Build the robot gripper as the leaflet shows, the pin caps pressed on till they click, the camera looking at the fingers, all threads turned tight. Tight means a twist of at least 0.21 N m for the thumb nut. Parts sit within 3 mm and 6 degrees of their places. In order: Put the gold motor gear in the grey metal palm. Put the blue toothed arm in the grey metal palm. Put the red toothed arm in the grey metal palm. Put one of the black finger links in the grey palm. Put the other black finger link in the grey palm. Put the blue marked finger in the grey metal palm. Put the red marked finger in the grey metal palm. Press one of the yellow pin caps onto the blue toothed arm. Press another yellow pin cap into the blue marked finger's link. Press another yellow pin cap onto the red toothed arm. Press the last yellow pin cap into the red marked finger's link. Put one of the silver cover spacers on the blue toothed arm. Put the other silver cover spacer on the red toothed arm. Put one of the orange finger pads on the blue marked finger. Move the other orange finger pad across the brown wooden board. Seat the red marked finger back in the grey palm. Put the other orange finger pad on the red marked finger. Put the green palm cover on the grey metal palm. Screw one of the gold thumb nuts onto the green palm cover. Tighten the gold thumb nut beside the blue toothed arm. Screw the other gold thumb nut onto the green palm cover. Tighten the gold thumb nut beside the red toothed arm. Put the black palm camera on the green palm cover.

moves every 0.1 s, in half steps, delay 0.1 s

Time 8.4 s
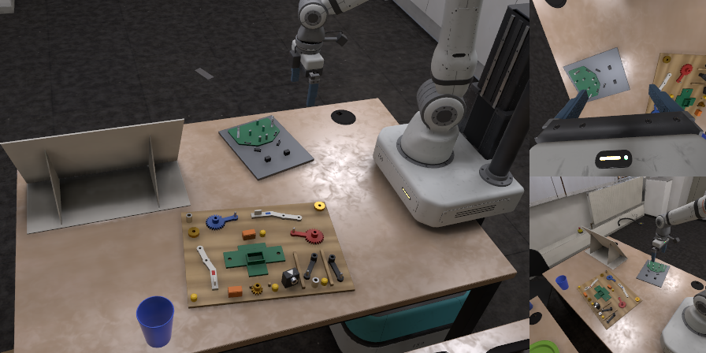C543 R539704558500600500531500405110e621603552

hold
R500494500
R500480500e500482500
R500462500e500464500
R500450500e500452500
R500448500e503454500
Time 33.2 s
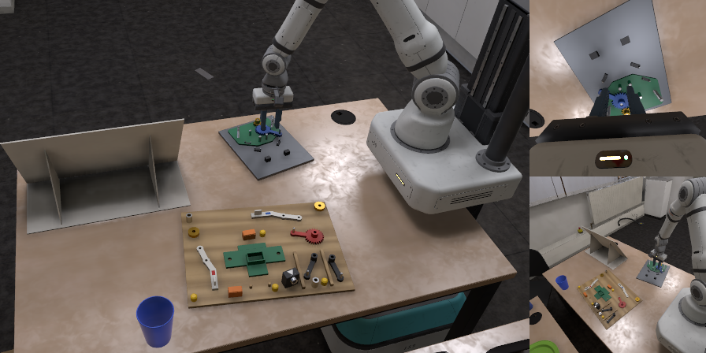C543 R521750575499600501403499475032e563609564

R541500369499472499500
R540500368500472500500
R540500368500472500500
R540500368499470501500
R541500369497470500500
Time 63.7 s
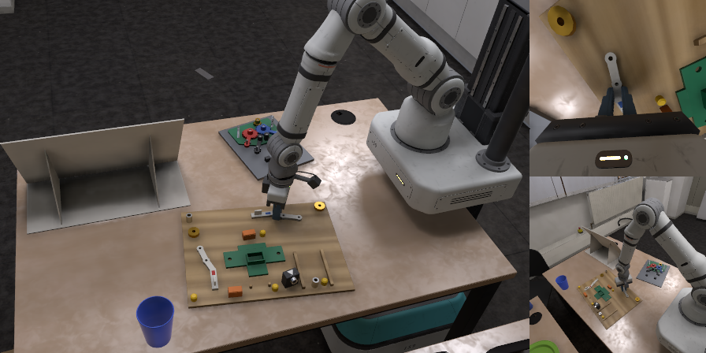C543 R525766501500600500479500402013e556621516

R503436524500474500500
R504432550500454500500
R508448584500432500500
R510472607500418500500
R512492621501410499500
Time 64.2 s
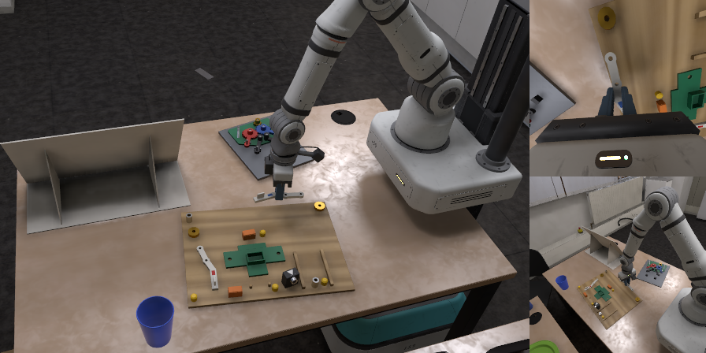C543 R526753510500600500508500400013e563611525

R511498622503408500500
R512500624501406501500
R512500624501406501500
R512500624503406500500
R512502624503408500500
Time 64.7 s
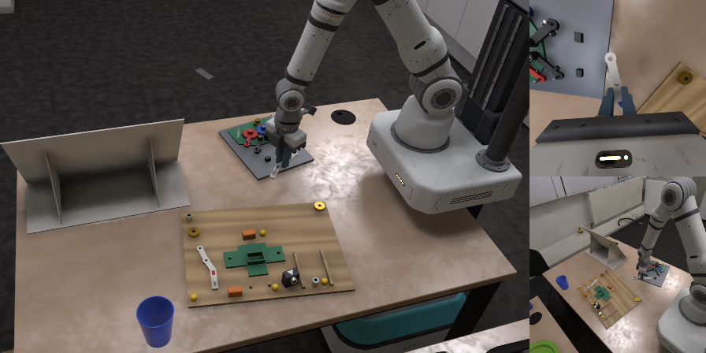C543 R529752541500600499577500436013e563607544

R512504621503410500500
R511506614501416499500
R507514585501434499500
R504520555501456501500
R501516526501478501500
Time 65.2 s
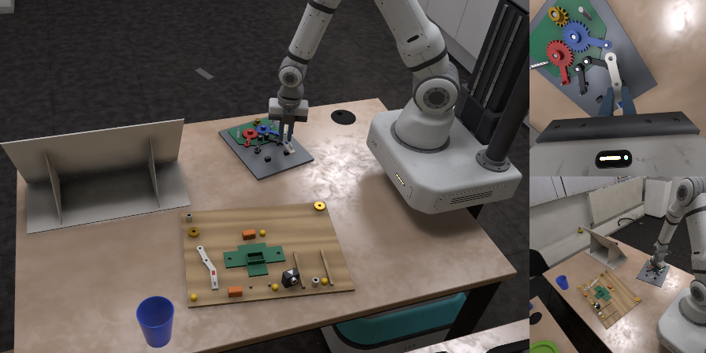C543 R532753569500600499600500503013e564608562

hold
hold
hold
hold
R500504500
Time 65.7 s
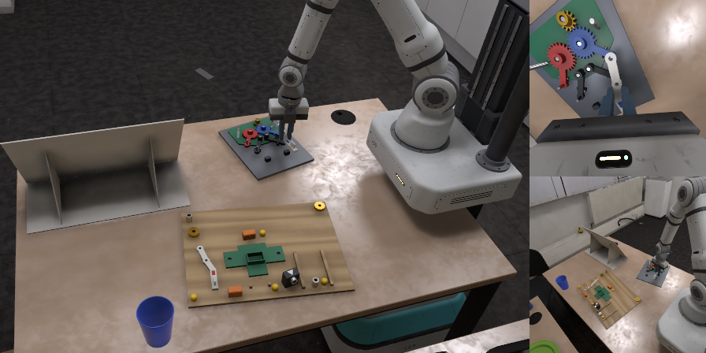C543 R532755572500600500599500513013e563609565

R500508500
R500512500
R500510500
R500510500
R500510500
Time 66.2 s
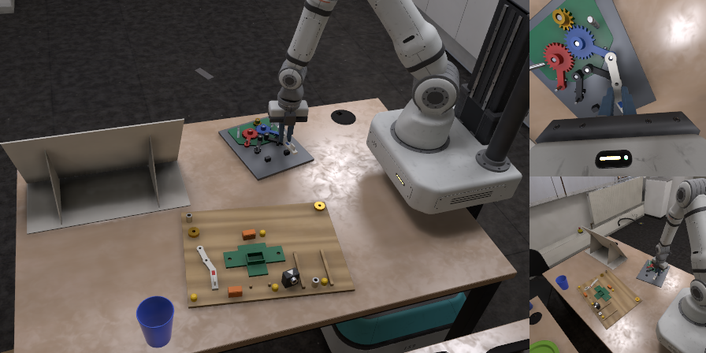C543 R532757572500600500599500512013e561611565

R500512500
R500514500
R500514500
R500514500
R500512500
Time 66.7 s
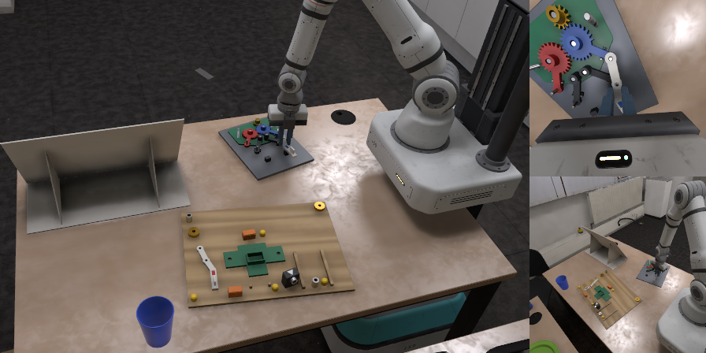C543 R532761572500600500599500512013e558613566

R501508499
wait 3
R500500500500500500510
R500500500500500500508
hold
hold
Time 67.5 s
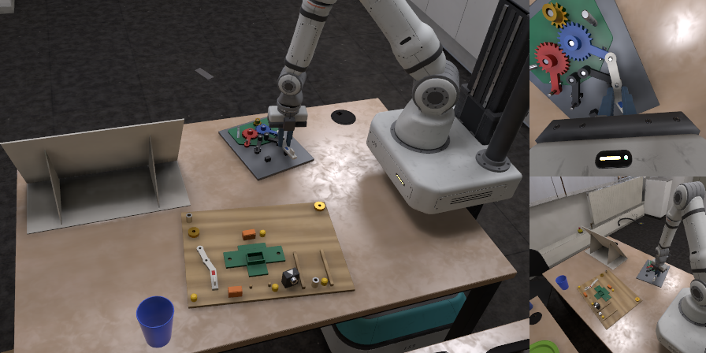C543 R532762572500600500599500512016e557614566

R500496500500500500507
R501482499
R499466493
R488458468500498500500
R473462441500494500500
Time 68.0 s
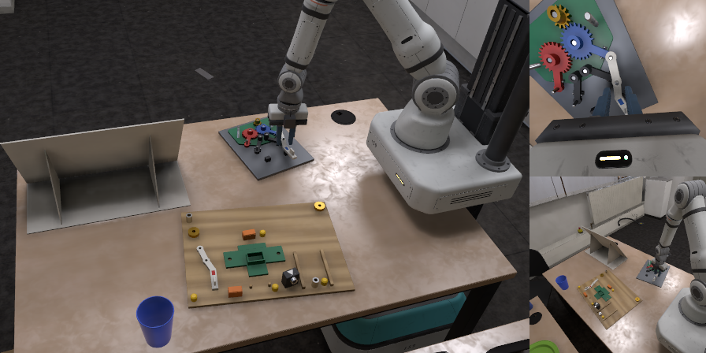C543 R532759571500600500599500512028e560612565

R461476412500492500500
R455488393499490499500
R451498383499488499500
R450500378500486500500
R450500378500484500500
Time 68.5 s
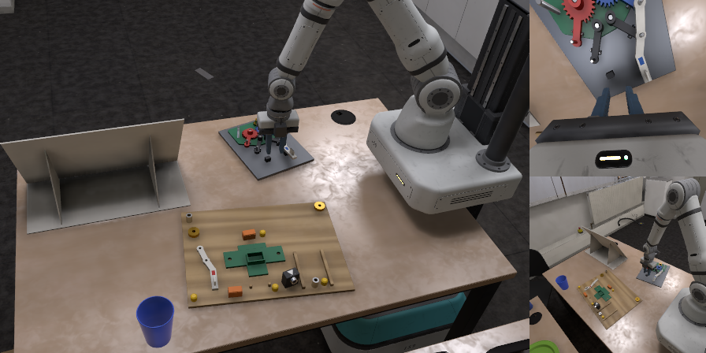C543 R522753550500600500598500520028e560610550

R450500378499484501500
R448502380497486500500
R448502380497486500500
R448500380500486500500
R450500378500486500500
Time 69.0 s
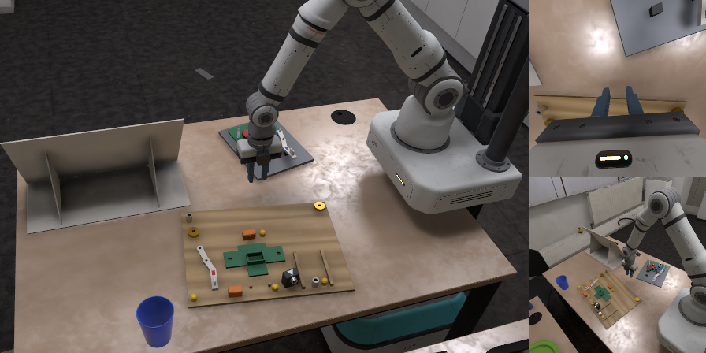C543 R510753519500600500595500532028e556615532

R450500378499484501500
R450502381499484501500
R450500381499486501500
R448500380500486500500
R450500378497486500500
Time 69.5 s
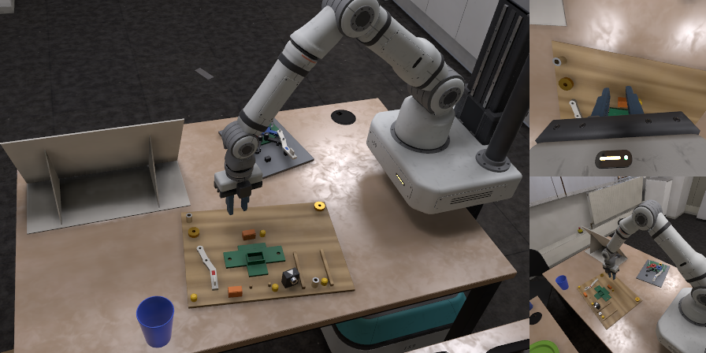C543 R497753489500600501590500544028e552625515

R450502381497486500500
R455506390499488501500
R460514404500488500500
R472524433
R483528464499496501500
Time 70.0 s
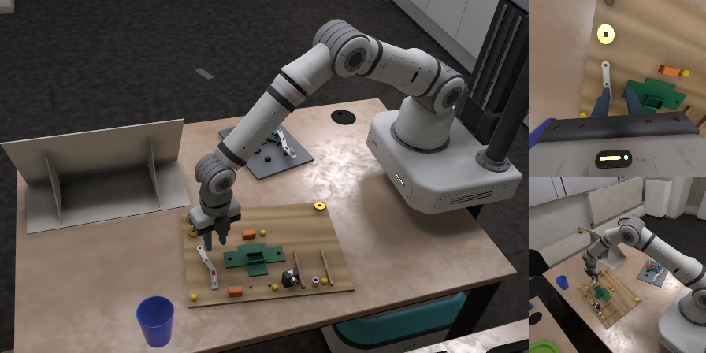C543 R486754461500600501584499554028e548641501

R494520487
hold
hold
hold
R501512501
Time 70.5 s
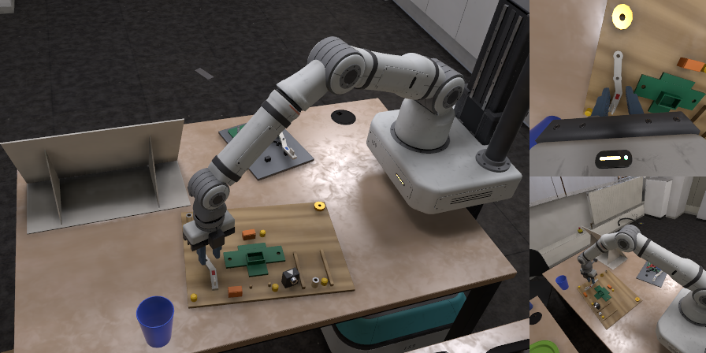C543 R483758456500600500583500555028e547647498

R503526500500498500500
R503534500
R500528500
R501522501
R500514500
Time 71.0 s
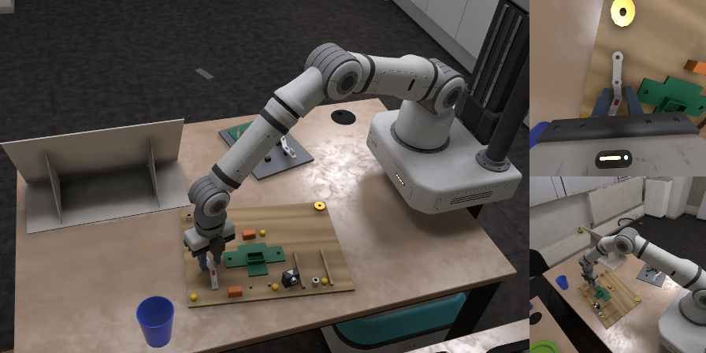C543 R484764456500600500583500556028e546650497

R500506500
hold
hold
R500500500500500500472
hold
hold
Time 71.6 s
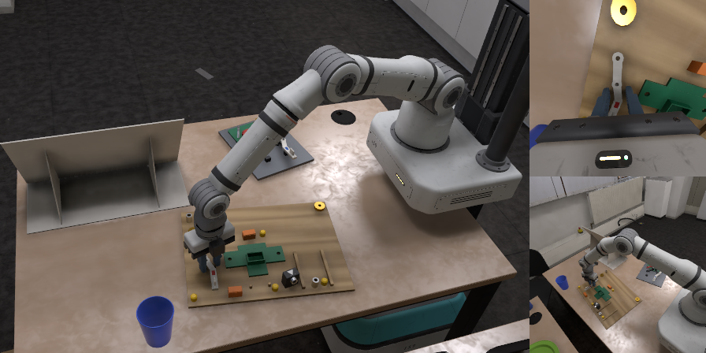C543 R484766456500600500583500556028e545651497

hold
hold
hold
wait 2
R501482501
R501462504
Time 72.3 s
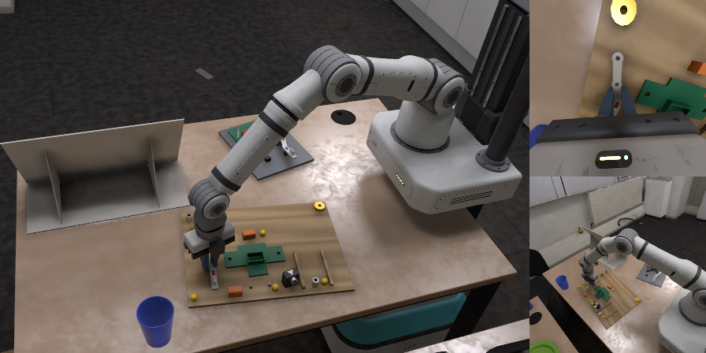C543 R484766456500600500583500556013e545651497

R506438519499498501500
R513434542500496500500
R522446575500492500500
R530470602501490499500
R536490618500488497500
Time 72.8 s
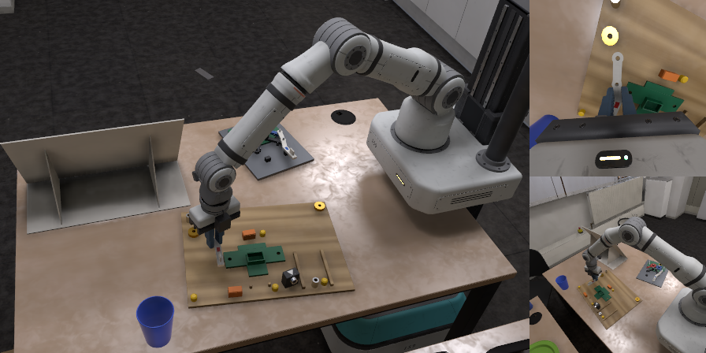C543 R487753466499600500581501559013e549638503

R536496624500486500500
R537498625500486500500
R539498627501486499500
R539500627501488499500
R536500627501488499500
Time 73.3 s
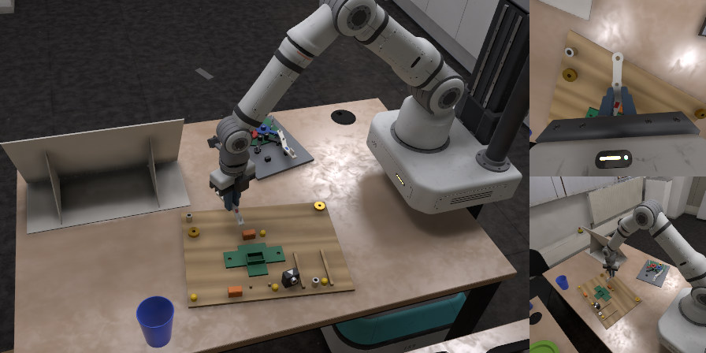C543 R496752497500600499573500568013e552624519

R537498625500488500500
R537498625501486501500
R537500625503486500500
R537500625501486499500
R537500625501488499500
